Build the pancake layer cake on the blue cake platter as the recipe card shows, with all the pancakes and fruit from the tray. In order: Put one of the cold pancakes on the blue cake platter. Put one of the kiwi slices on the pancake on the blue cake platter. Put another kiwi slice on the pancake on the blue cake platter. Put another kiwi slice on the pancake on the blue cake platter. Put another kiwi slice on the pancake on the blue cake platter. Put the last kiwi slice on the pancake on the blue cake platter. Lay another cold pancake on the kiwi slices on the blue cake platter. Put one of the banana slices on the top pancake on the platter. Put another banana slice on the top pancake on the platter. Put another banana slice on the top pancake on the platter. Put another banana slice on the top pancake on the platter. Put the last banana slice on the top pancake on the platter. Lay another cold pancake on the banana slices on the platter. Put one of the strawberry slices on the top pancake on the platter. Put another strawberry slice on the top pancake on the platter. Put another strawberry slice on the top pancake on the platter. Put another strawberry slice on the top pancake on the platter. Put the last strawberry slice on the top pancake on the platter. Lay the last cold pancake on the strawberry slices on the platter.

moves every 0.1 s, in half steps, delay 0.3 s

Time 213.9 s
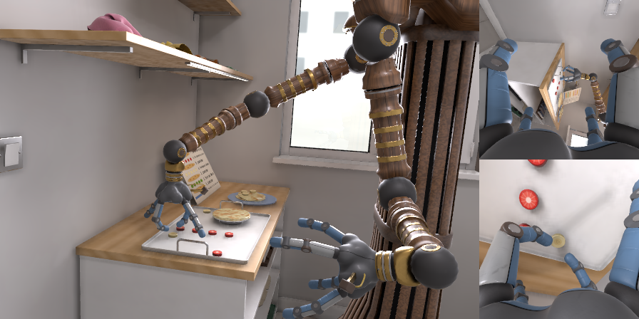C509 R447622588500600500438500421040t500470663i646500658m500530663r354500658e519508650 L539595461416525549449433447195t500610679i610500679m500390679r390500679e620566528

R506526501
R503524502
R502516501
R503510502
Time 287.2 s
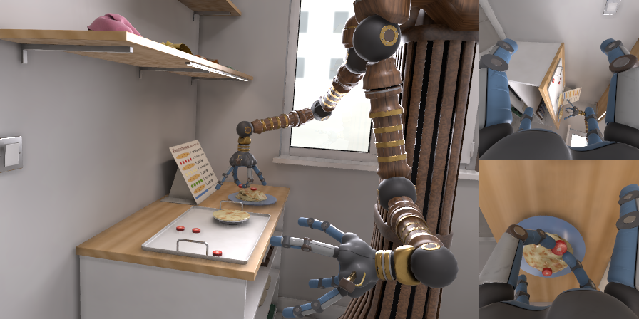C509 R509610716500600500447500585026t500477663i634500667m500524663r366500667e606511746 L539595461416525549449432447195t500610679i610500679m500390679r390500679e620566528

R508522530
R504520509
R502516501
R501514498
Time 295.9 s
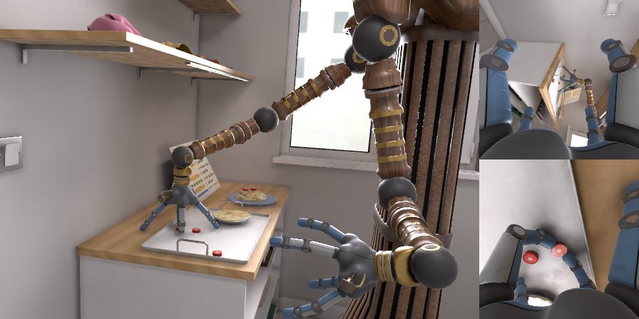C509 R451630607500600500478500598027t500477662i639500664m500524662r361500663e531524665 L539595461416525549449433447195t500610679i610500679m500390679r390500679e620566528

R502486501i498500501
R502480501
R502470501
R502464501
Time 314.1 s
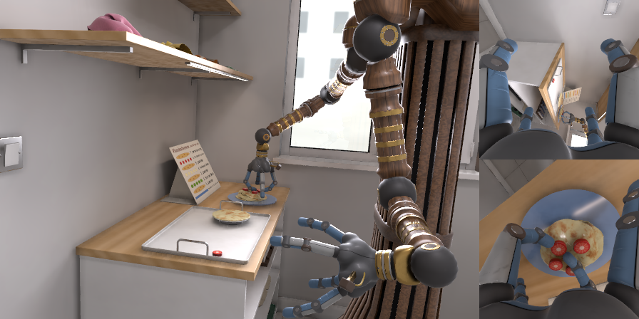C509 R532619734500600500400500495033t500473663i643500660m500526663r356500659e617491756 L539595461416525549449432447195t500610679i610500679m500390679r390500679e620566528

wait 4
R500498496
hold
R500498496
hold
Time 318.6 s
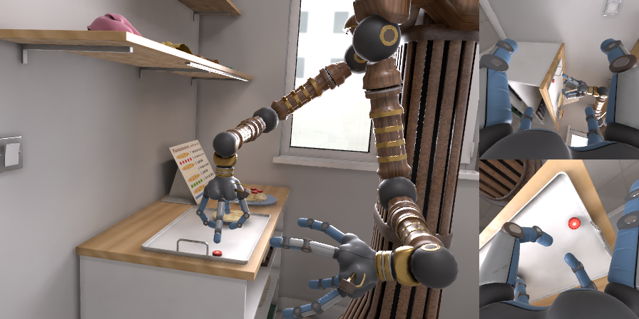C509 R492611560501600501400501507039t500470663i644500659m500529663r356500660e529524658 L539595461416525549449433447195t500610679i610500679m500390679r390500679e620566528

R497530501498502503500r497500497
R500512504
hold
R502500501
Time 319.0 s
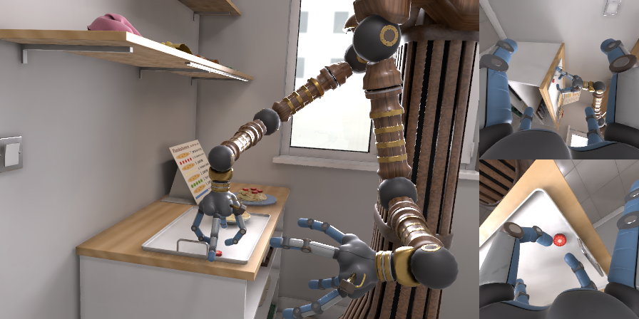C509 R490621551501600501400501509039t500470663i644500659m500529663r356500660e530525644 L539595461416525549449433447195t500610679i610500679m500390679r390500679e620566528

hold
hold
hold
hold
hold
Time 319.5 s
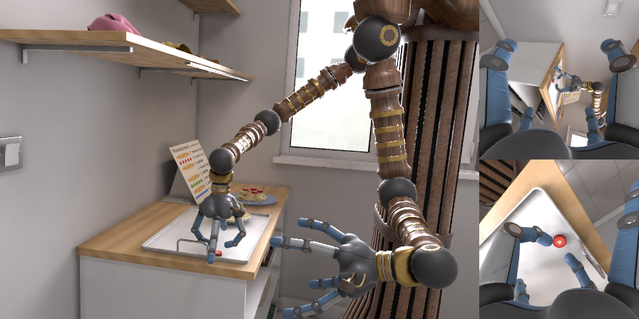C509 R490622551500600500400500509039t500470663i644500659m500529663r356500660e531525644 L539595461416525549449433447195t500610679i610500679m500390679r390500679e620566528

R502498504
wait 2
R501498503
hold
R502506501
R501520498
R501528498
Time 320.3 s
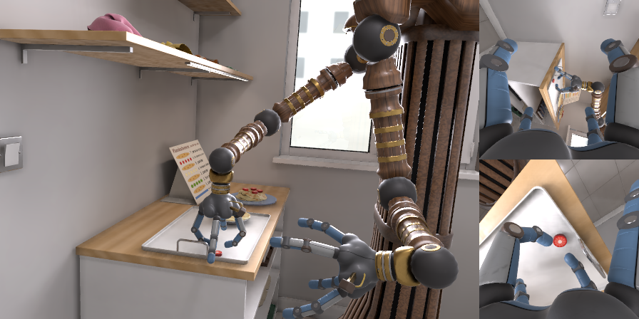C509 R490622552500600500400500509039t500470663i644500659m500529663r356500660e531526644 L539595461416525549449433447195t500610679i610500679m500390679r390500679e620566528

R503526499
R502520501
R503514502
R503508502
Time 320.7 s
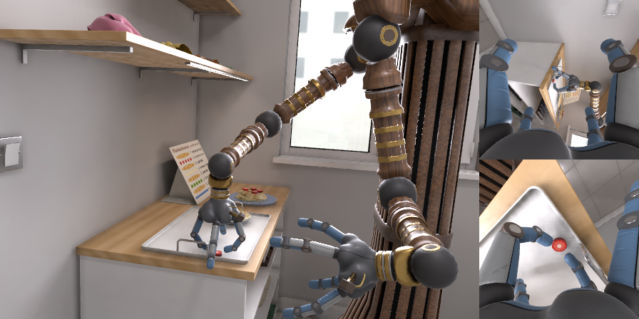C509 R490627551500600501400500509039t500470663i644500659m500529663r356500660e532527642 L539595461416525549449433447195t500610679i610500679m500390679r390500679e620566528

hold
hold
R502502501t500503500m500497500r498500498
Rt500505500m500495500
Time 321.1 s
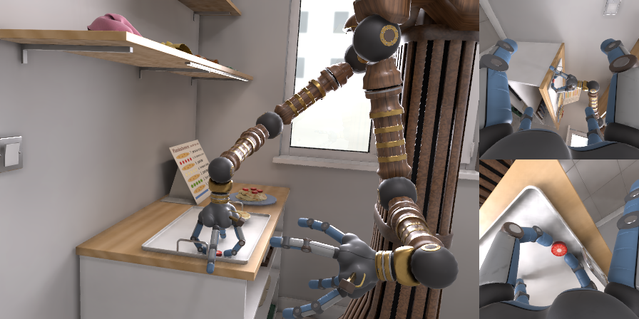C509 R490629551500600500400500509039t500470663i644500659m500529663r356500660e533528641 L539595461416525549449433447195t500610679i610500679m500390679r390500679e620566528

hold
Rt500505500m500495500
Rt500500499m500499500
Rt500501499i500500499m500497498r498500499
Rt500501499i498500502r501500500
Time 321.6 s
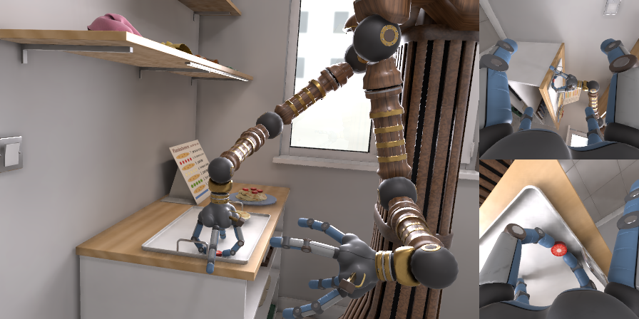C509 R489630551500600500400500509031t500475663i644500659m500526663r357500661e533528641 L539595461416525549449433447195t500610679i610500679m500390679r390500679e620566528

Ri497500502r502500501
Ri499500501m500498500r505500504
Rr506500504
R503498502i501500499r506500504
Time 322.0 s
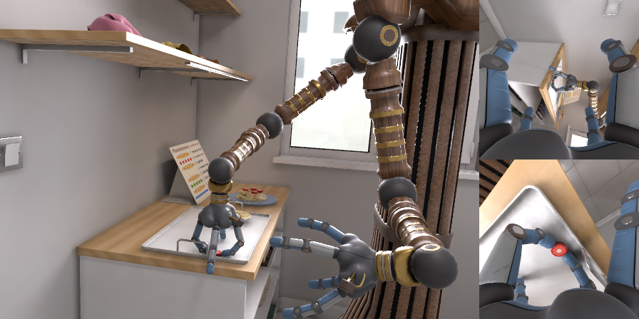C509 R489630551500600500400500509028t500476662i641500662m500524662r358500661e533528641 L539595461416525549449433447195t500610679i610500679m500390679r390500679e620566528

R503496502r505500503e494494499
R502492501r503500503
R502486501i498500501
R502478501i497500502r502500502
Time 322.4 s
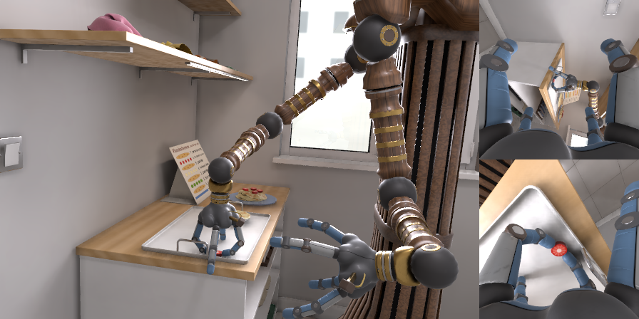C509 R490630551500600501400500509028t500476662i639500664m500524662r363500664e533528641 L539595461416525549449433447195t500610679i610500679m500390679r390500679e620566528

R501470503i497500502
R501464503i497500502
R502456501
R502452501
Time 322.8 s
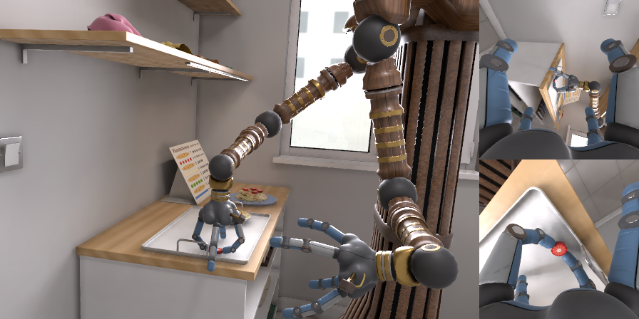C509 R490626551500600500400500509028t500476662i637500665m500523662r365500667e532527642 L539595461416525549449433447195t500610679i610500679m500390679r390500679e620566528

R502458501e487482506
R502468501
R502478501
R502488501
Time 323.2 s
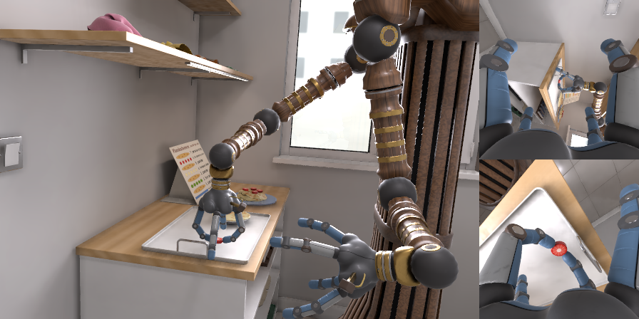C509 R490617551500600500400500509028t500476662i634500667m500523662r366500667e530525645 L539595461416525549449433447195t500610679i610500679m500390679r390500679e620566528

R503494502
hold
hold
hold
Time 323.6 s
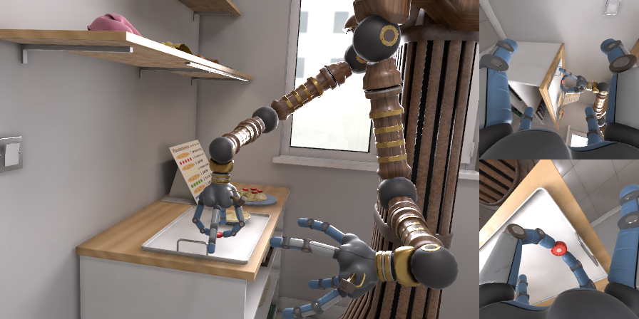C509 R489613551500600500400500509028t500476662i634500667m500523662r366500667e528523646 L539595461416525549449433447195t500610679i610500679m500390679r390500679e620566528

hold
R504488514500498500500
R505478531500494500500
R508478558498490499500
R513488581498488499500e507502580
R516496601500488500500e512502592
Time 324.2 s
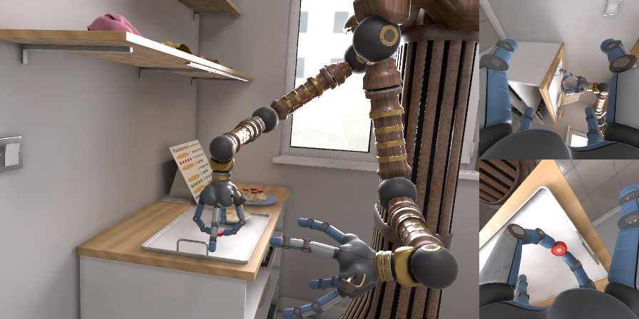C509 R490612553500600500400500508028t500476662i634500667m500523662r366500667e528523647 L539595461416525549449433447195t500610679i610500679m500390679r390500679e620566528

R516498608501488498500e519504596
R517498611501488498500e525504597
R516498613503488499500e530498597
R516500613503488499500e531492596
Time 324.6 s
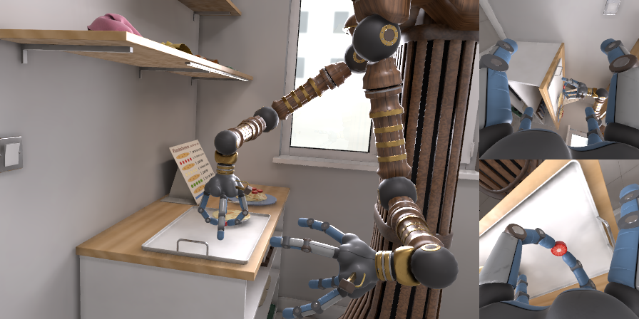C509 R492610571499600499400499499028t500476662i634500667m500523662r366500667e530523665 L539595461416525549449433447195t500610679i610500679m500390679r390500679e620566528

R516500613501488498500e534490593
R516500613501488498500e537484593
R516498613501488498500e541480590
R516498613501488498500e543478587
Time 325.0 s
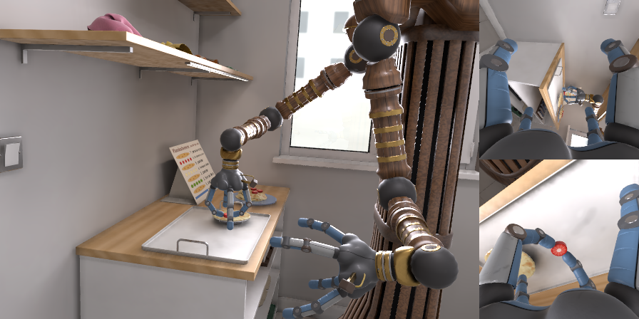C509 R496610595499600500401499489028t500476662i634500667m500523662r366500667e537524687 L539595461416525549449433447195t500610679i610500679m500390679r390500679e620566528

R516500613503488499500e545474583
R516500613503488499500e547472580
R516498613501488498500e550468577
R517498611501488498500e552466574
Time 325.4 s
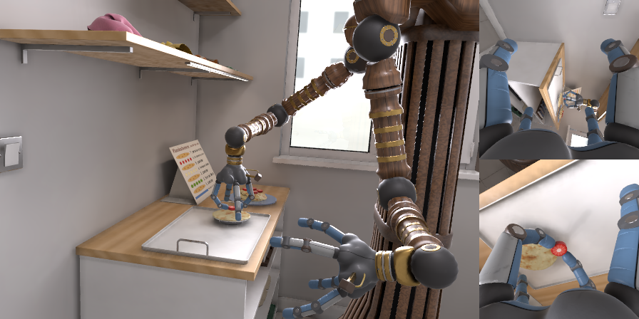C509 R499610616500600499402499481028t500476662i634500667m500523662r366500667e547520708 L539595461416525549449433447195t500610679i610500679m500390679r390500679e620566528

R517498611501488498500e553464569
R517500611501488498500e553462565
R514500612500488500500e555460561
R517498611500488500500e556460555
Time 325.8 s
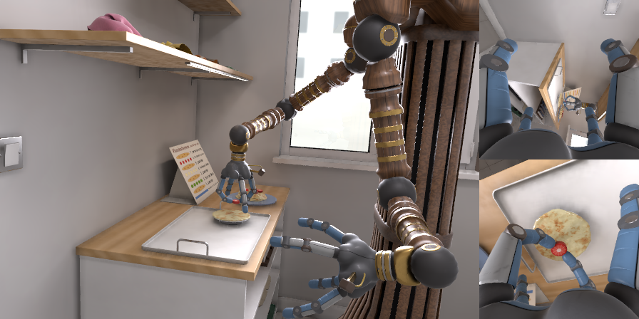C509 R503610644500600500404500470028t500476662i634500667m500523662r366500667e559513725 L539595461416525549449432447195t500610679i610500679m500390679r390500679e620566528

R518498609501488498500e555460550
R516498608501488498500e553462544
R515500610503490499500e552462541
R517498611502490501500e552460539
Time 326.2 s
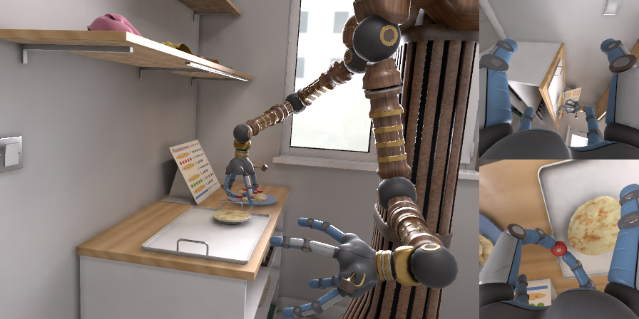C509 R506610668500600499408500461028t500476662i634500667m500523662r366500667e572505739 L539595461416525549449432447195t500610679i610500679m500390679r390500679e620566528

R517498611500488500500e552460534
R516498608501488498500e548462530
R516498608500488500500e543466525
R516500608500488500500e543468522
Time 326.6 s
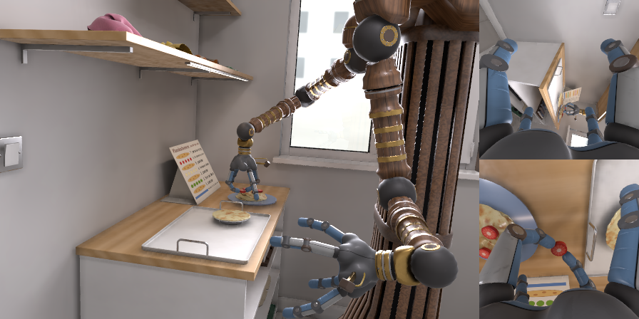C509 R510610693500600500412500453028t500476662i634500667m500523662r366500667e584496748 L539595461416525549449432447195t500610679i610500679m500390679r390500679e620566528

R516502606502488501500
R514512584502488501500
R510522559501488498500
R505524531500490500500
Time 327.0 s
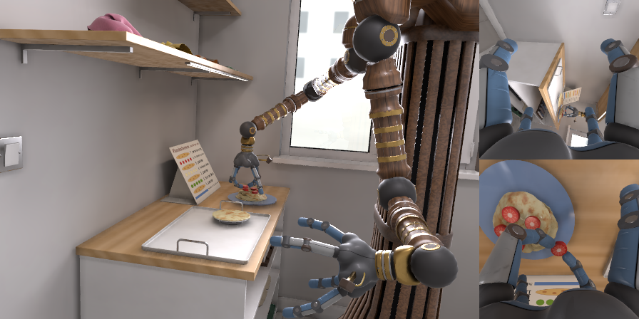C509 R513610717500600499416500445028t500476662i634500667m500523662r366500667e594488754 L539595461416525549449432447195t500610679i610500679m500390679r390500679e620566528

R501520510502492501500
R501516498
R502512497
R503510499
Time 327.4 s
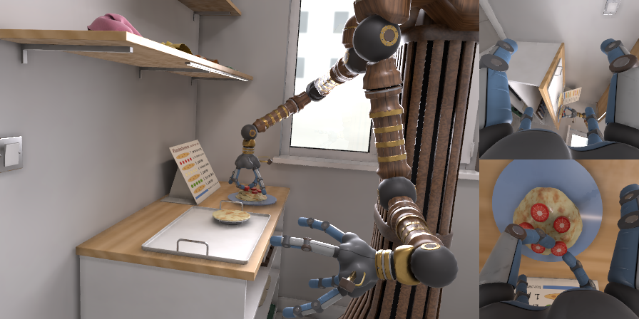C509 R515615728500600499421500438028t500476662i634500667m500523662r366500667e599488755 L539595461416525549449432447195t500610679i610500679m500390679r390500679e620566528

R501508498t500501500
Rt500500501i503500498m500500499r497500498
R501500498t500498500i508500494m500503500r492500494
Rt500497500i511500491m500504500r489500491
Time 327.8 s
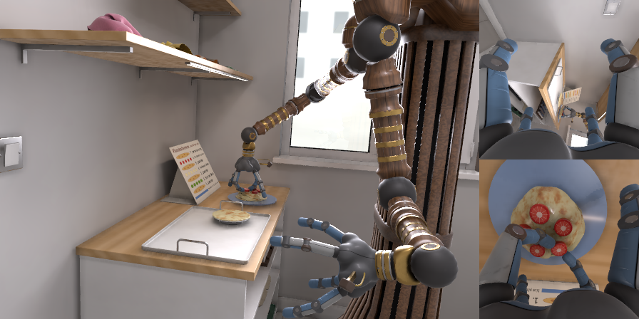C509 R515618728500600500422500437028t500476662i634500667m500523662r366500667e598490754 L539595461416525549449432447195t500610679i610500679m500390679r390500679e620566528

Rt500497500m500504501r491500492
hold
Ri502500498
hold
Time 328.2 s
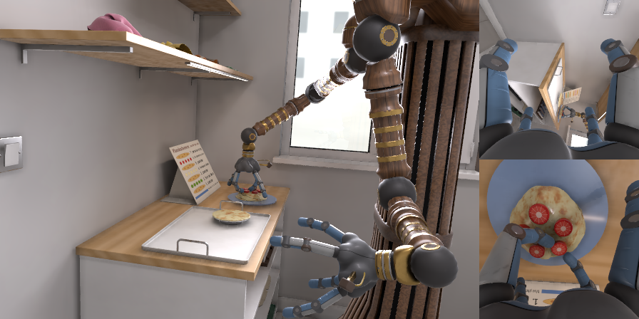C509 R515618728500600500422500437033t500474663i642500660m500526662r358500661e598491754 L539595461416525549449432447195t500610679i610500679m500390679r390500679e620566528

hold
hold
hold
R502498497
R501498494
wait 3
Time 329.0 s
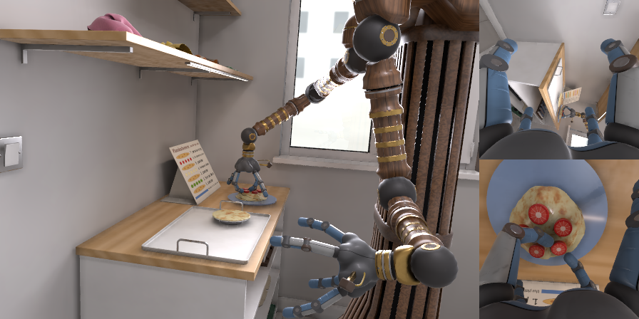C509 R515618728500600500422500437036t500472663i646500657m500528663r354500657e598491754 L539595461416525549449432447195t500610679i610500679m500390679r390500679e620566528

R503492499
R503484499e498486503
R501474498e499480506
R500462496e502476508
R500450496e504470509
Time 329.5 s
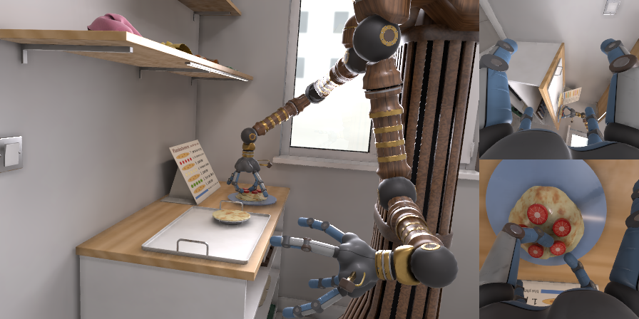C509 R515618728500600500422500437036t500472663i646500657m500528663r354500657e598491754 L539595461416525549449432447195t500610679i610500679m500390679r390500679e620566528

R500444491500502500500t500497500m500503500e504466509
R497446477499510502500t500493502m500508503
R496456463497518501500t500489508m500513510
R493472452497528501500t500485516m500511513
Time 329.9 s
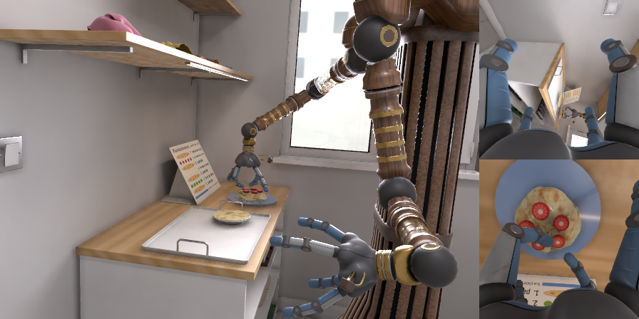C509 R515611728500600500422500437036t500472663i646500657m500528663r354500657e599485756 L539595461416525549449432447195t500610679i610500679m500390679r390500679e620566528

R491486444498534503500t500489513m500508510
R490494437498536503500m500506507
R492496438498538503500t500496503e487526490
R491498439500538504500t500499500e488530489
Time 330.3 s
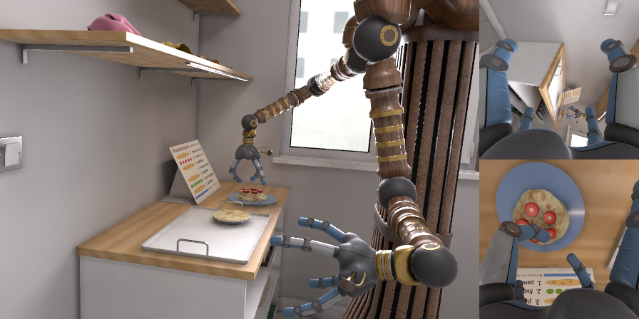C509 R514602722499600499416499446054t500463668i646500657m500538670r354500657e599482757 L540595461416525549449432447195t500610679i610500679m500390679r390500679e620566528

R491500439500536504500e489536487
R491500439500536504500
R491498439500536504500
R491498439500536504500
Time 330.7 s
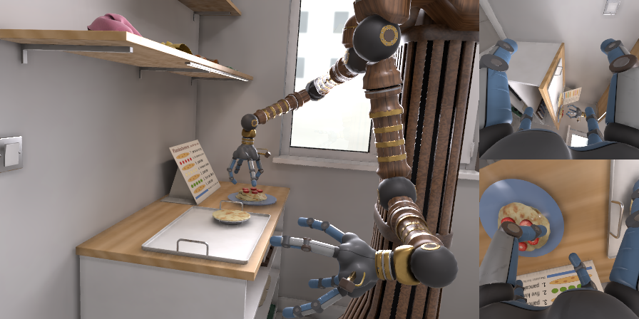C509 R511601708496600499403496475073t500453680i646500657m500546679r354500657e597489755 L539595461416525549449432447195t500610679i610500679m500390679r390500679e620566528

R492498438500538504500
R492500438500538504500e482544476
R491498439500536504500e478542474
R491498439501536505500e477544471
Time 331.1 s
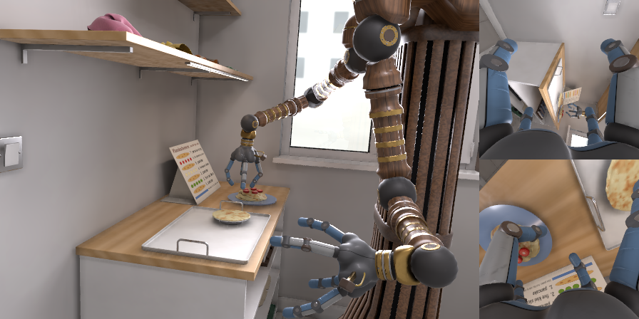C509 R508601695493600501400493503072t500454679i646500657m500546679r354500657e595498751 L539595461416525549449432447195t500610679i610500679m500390679r390500679e620566528

R491500439501536505500e475548467
R491500439502536504500e472548464
R491498439502536504500e472548461
R491498439502536504500e469546457
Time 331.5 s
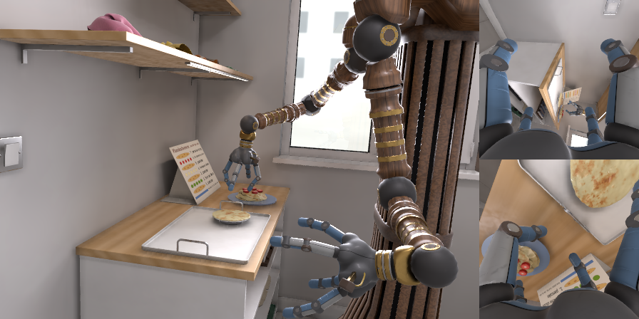C509 R506601682490599503405490531072t500454679i646500657m500546679r354500657e590508745 L539595461416525549449432447195t500610679i610500679m500390679r390500679e620566528

R491500439502538504500e468548454
R491500439502538504500e469546450
R491500439502536504500e468546447
R491498439502536504500e466542443
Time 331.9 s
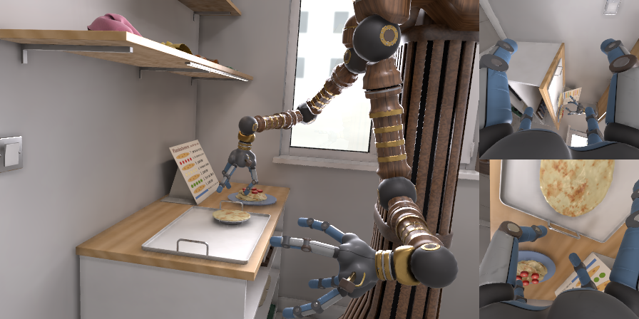C509 R504601671489599507416487553072t500454679i646500657m500546679r354500657e584518736 L539595461416525549449432447195t500610679i610500679m500390679r390500679e620566528

R492498438502536504500e465542441
R491498439505536503500e465540436
R490500441505536503500e464538434
R491502439505536503500e467534433
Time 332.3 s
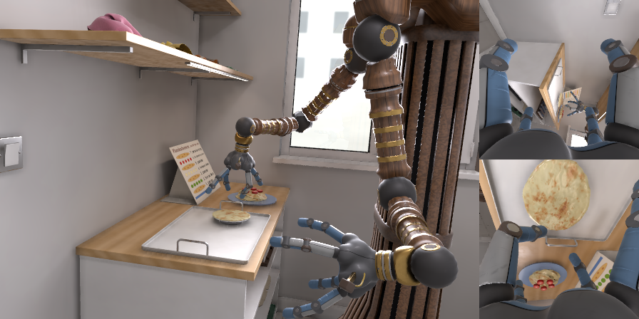C509 R501601656490599512438484577072t500454679i646500657m500546679r354500657e577528725 L539595461416525549449432447195t500610679i610500679m500390679r390500679e620566528

R492504442503536502500e470532432
R492510442503536502500e472530431
R492518445505536503500e474528432
R493526452505536503500e479526435
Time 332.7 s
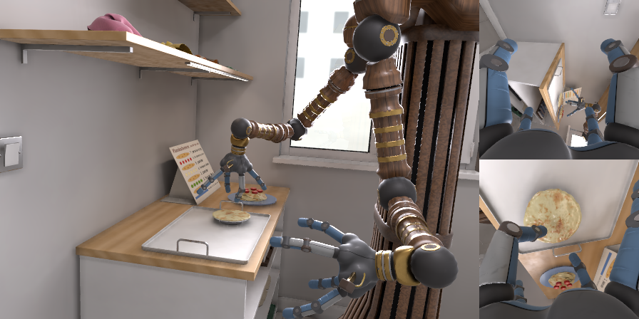C509 R498601643493598518462481590072t500454679i646500657m500546679r354500657e570537711 L539595461416525549449433447195t500610679i610500679m500390679r390500679e620566528

R493530459503536502500e486524439
R495530469503536502500e491520447
R497526477503536502500e494516455
R498516487503530502500e497512468
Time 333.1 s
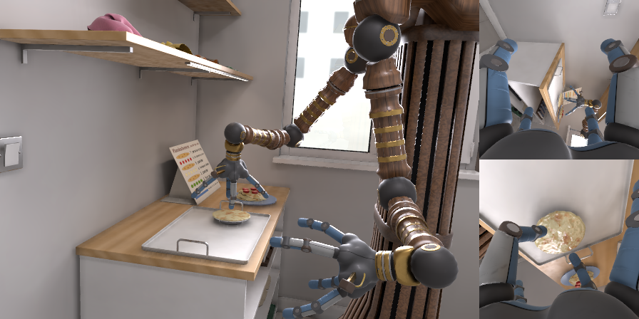C509 R497604633497597522485478596072t500454679i646500657m500546679r354500657e564543695 L539595461416525549449433447195t500610679i610500679m500390679r390500679e620566528

R500506496502522501500e499508478
R501502498501512503500
R503500499499504502500
hold
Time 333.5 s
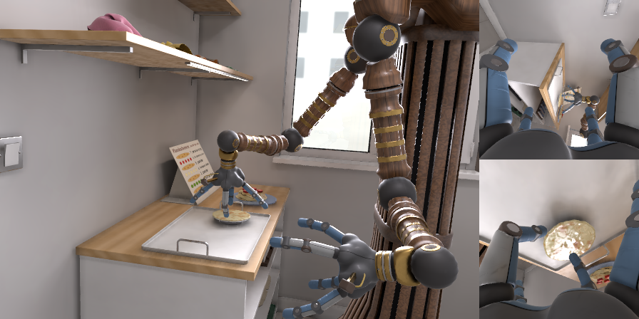C509 R495611626505597525515474595072t500454679i646500657m500546679r354500657e562547685 L539595461416525549449433447195t500610679i610500679m500390679r390500679e620566528

hold
hold
hold
R502500504
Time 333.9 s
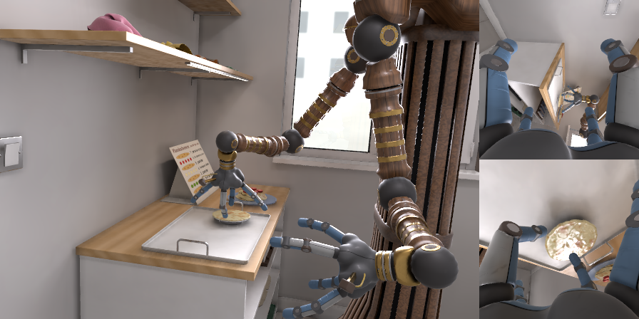C509 R495611626506597525521474594072t500454679i646500657m500546679r354500657e563547684 L539595461416525549449433447195t500610679i610500679m500390679r390500679e620566528

R501500505
hold
hold
hold
R498502503500510500500
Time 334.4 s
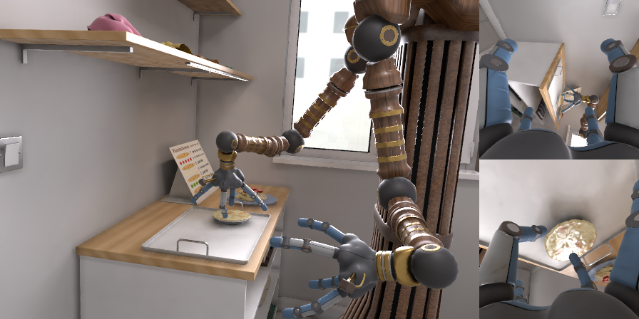C509 R495611626505597525520474595072t500454679i646500657m500546679r354500657e563547684 L539595461416525549449433447195t500610679i610500679m500390679r390500679e620566528

R493506508500522500500
R490508510500526500500
R490510510500526500500e494500490
R491508508500526500500e493498492
R492510509502524501500
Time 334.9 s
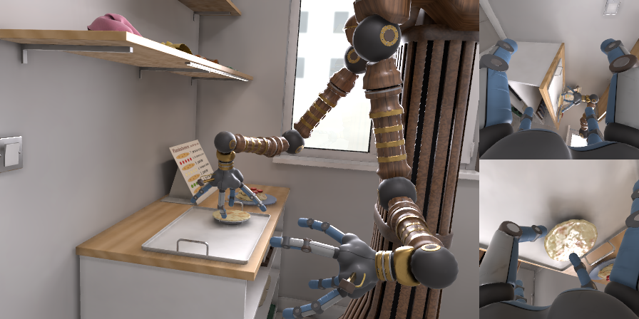C509 R494612627508597525528474593072t500454679i646500657m500546679r354500657e563548683 L539595461416525549449433447195t500610679i610500679m500390679r390500679e620566528

R497518510502514501500
R501524505503504499500
R502526504503500499500
R502524504503500499500
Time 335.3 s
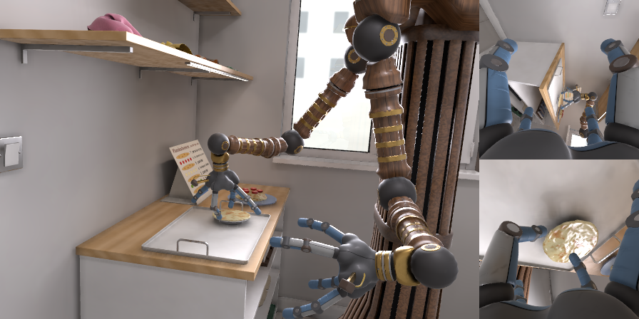C509 R492614628513596523545474585072t500454679i646500657m500546679r354500657e562548680 L539595461416525549449433447195t500610679i610500679m500390679r390500679e620566528

R507516508503500499500
R509506512
R510500515
R508498514497500501500
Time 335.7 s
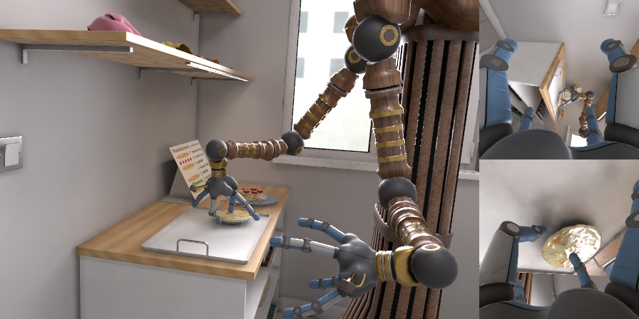C509 R492620629514596525547471584072t500454679i646500657m500546679r354500657e562549678 L539595461416525549449433447195t500610679i610500679m500390679r390500679e620566528

R507492508495500504500e512502516
R503488506493500505500
R504488505491500504500
R504490505491500504500
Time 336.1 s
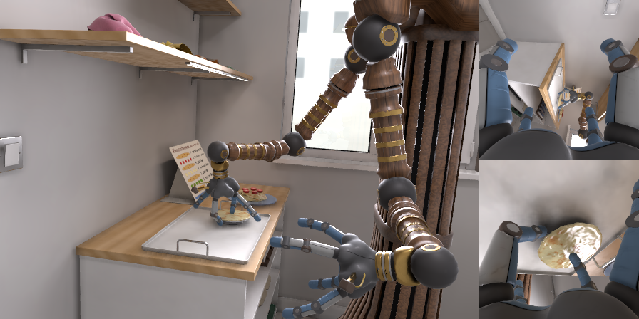C509 R493621632514596525547471584072t500454679i646500657m500546679r354500657e564550680 L539595461416525549449433447195t500610679i610500679m500390679r390500679e620566528

R506490506491500504500
R505490507493500505500
R507490508495500504500
R507492508t500502497m500498497
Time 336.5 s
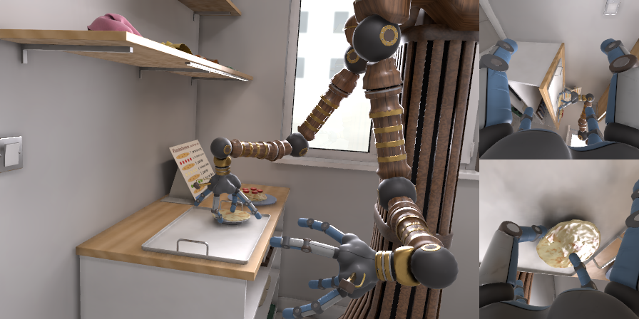C509 R494619632511597520547477585072t500454679i646500657m500546679r354500657e569551683 L539595461416525549449433447195t500610679i610500679m500390679r390500679e620566528

R507498508t500503499i499500501m500495499r501500502
R505500507t500502497i501500500m500498497r500500501
R504502505t500501500m500499500
R502504504t500503499i497500503m500496498r503500503
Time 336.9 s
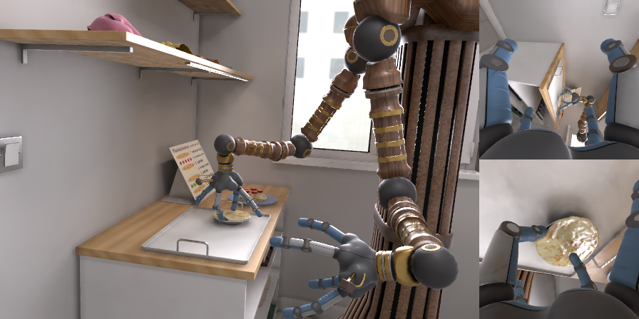C509 R495617634508599515548483586071t500455678i646500657m500545679r354500657e573552685 L539595461416525549449433447195t500610679i610500679m500390679r390500679e620566528

R502506504t500504494i499500501m500497494r500500499
R502506504
R503506502t500502494m500499494
R502506501t500504494m500497494r496500497
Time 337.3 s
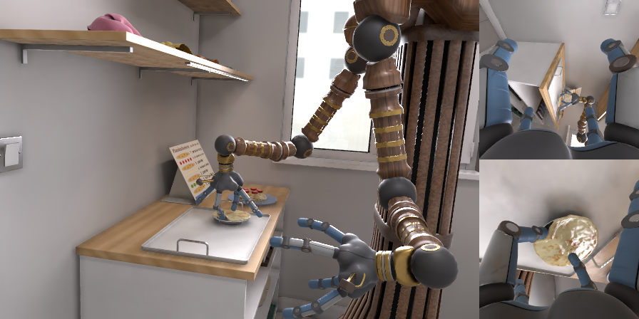C509 R495617635508598515548483586066t500457677i647500657m500543677r355500658e574553685 L539595461416525549449433447195t500610679i610500679m500390679r390500679e620566528

R500506500t500504494m500496494
R500506500m500495494
R501504498t500502497m500495497
R501502498m500496498
